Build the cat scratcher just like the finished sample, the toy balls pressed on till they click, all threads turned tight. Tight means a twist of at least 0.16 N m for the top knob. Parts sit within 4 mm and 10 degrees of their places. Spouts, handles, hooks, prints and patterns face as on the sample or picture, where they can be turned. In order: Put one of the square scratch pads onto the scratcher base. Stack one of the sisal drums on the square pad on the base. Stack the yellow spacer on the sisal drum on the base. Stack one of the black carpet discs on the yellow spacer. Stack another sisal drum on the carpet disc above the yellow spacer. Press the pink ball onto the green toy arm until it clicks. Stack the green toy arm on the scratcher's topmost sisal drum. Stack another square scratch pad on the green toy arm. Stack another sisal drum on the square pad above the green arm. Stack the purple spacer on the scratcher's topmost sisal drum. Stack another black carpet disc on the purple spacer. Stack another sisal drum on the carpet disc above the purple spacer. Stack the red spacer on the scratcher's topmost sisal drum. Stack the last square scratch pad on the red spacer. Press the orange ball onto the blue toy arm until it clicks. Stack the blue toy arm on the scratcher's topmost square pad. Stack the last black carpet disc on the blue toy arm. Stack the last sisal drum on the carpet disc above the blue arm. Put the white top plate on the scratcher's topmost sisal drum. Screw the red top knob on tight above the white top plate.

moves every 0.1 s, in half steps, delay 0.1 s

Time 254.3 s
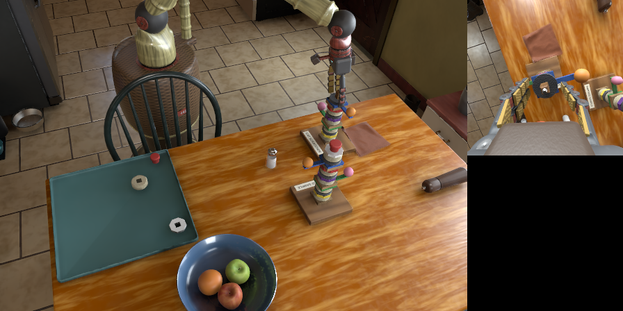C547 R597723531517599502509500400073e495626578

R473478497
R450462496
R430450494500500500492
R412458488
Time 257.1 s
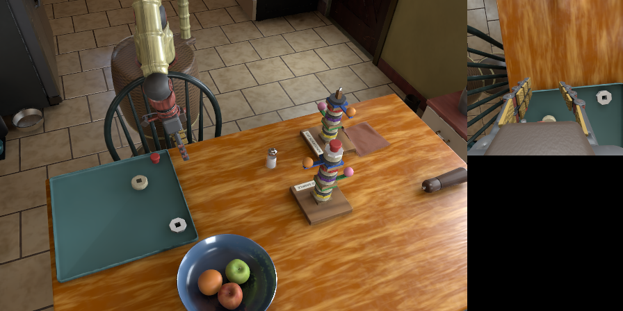C547 R456750487518598505529500404065e431612561

R402528468500496503500
R402530468499496501500
R404532470499496501500
R412534472
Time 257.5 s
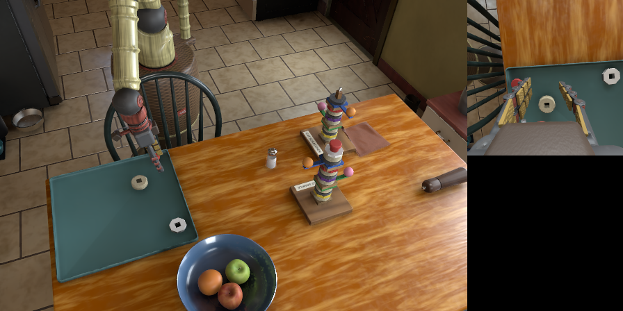C547 R434758480517598507532501405065e422618553

R424532474
R445524483497500503500
R467514489
R487504496
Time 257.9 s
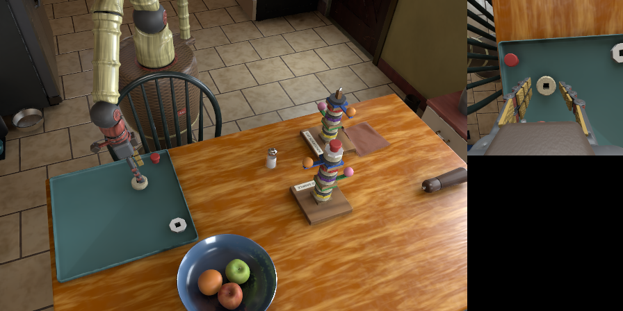C547 R421764476517598506533500406065e416623548

hold
hold
hold
hold
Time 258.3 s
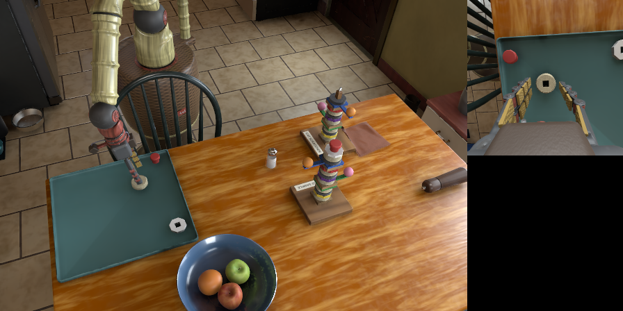C547 R421764476516599506533500406065e416623548

R501496501
R503496503
hold
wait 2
R500508500
